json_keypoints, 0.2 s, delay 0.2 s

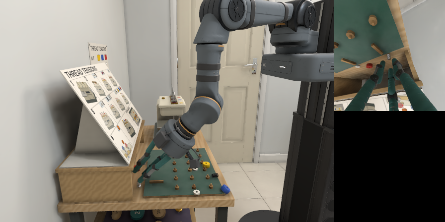R 636 232 48, 63 -18 -75, -13 93 -33, 26. Base. Camera 561 832 413, -2 -96 -26, -100 2 -2
{"arm": {"points": [559.8, 253.3, 138.3, 638.9, 210.9, 55.4, 632.8, 253.6, 40.4]}, "base": [0.0, 0.0, 0.000]}

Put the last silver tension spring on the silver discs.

{"arm": {"points": [567.8, 251.0, 134.3, 644.9, 209.0, 49.3, 638.4, 251.8, 34.6]}}
